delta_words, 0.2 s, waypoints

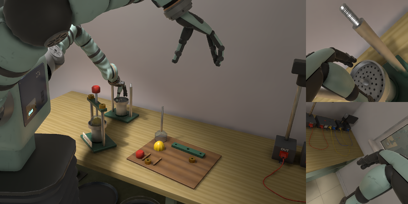R 109 165 657, 0 100 0, 100 0 1, 81, tips 13 -10 103, 18 89 104, 3 90 105. L -153 605 1474, 2 100 -1, -39 0 -92, 81, tips 13 12 103, 18 -90 104, 3 -90 105. Base. Camera 723, 2 39 92, 100 -4 0

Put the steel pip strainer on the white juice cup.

R right 0 tipaway 0 L up 29t500506498i500495497m500495497 B500500499
